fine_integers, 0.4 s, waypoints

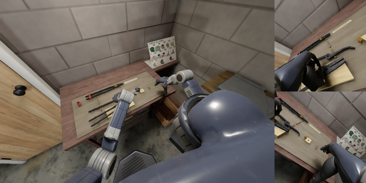R 406 -431 135, 0 0 -100, 100 0 0, 96, tips 15 -12 123, 21 106 124, 4 106 125, -13 107 122, -28 104 102. L 490 -135 68, 0 0 -100, -99 -14 0, 9, tips 18 -30 107, 18 -63 108, 6 -45 63, -10 -43 56, -22 -42 51. Base. Camera 99 -42 669, 55 -32 -77, -51 -86 0
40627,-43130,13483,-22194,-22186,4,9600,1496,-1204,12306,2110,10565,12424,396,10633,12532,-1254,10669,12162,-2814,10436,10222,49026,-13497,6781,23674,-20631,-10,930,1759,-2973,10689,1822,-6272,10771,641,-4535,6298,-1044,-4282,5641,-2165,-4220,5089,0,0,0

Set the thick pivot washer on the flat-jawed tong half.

40553,-43069,13562,-22188,-22186,-1,9600,1492,-1200,12307,2112,10562,12425,393,10631,12533,-1256,10666,12164,-2815,10434,10224,49050,-14081,6112,23674,-20632,-9,0,1695,-3289,10551,1908,-5676,10526,642,-4537,6289,-1060,-4294,5635,-2116,-4227,5067,7,-18,-4
